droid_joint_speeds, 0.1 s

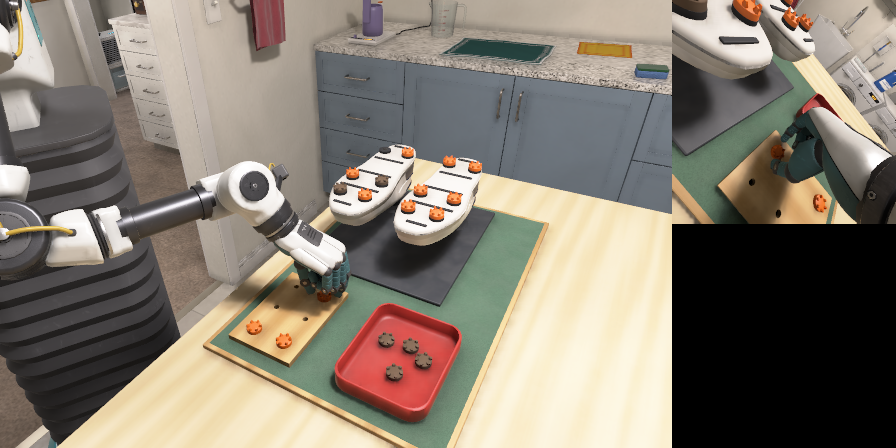R joints -12 40 105 10 -65 54, 387 -470 898, 0 0 -100, 79 -61 0, 18, tips 15 24 125, 15 70 126, 6 43 74, -10 40 66, -21 39 60. Torso joints 453. Base. Camera 151 -1042 1445, 35 75 -56, 90 -44 -4

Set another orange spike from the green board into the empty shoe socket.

[0.00, -0.02, -0.03, -0.02, 0.03, -0.01, 0.81, 0.000, 0.000, 0.000, 0.000, 0.000, 0.000, 0.000, 0.000, 0.000, 0.000, 0.000, 0.000, 0.000, 0.000, 0.000, 0.000, 0.000, 0.000, 0.00]
